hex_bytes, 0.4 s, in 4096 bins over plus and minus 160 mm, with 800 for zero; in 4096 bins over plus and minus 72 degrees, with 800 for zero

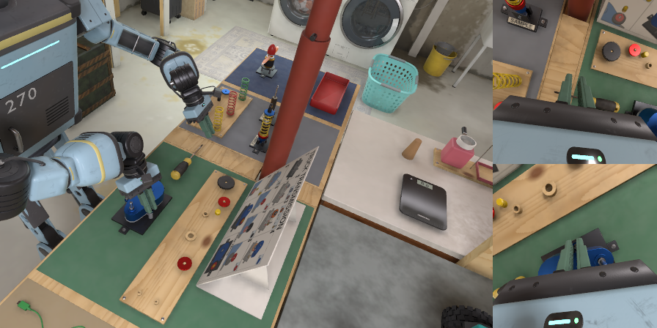R -147 822 582, 33 91 -26, -62 0 -78, 8. L -1 768 879, 48 86 -18, -34 -1 -94, 12. Base. Camera 884, 12 71 69, 99 -16 0

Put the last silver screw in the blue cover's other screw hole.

7FA80C8147FC804803D43800800800800800800E33800800800
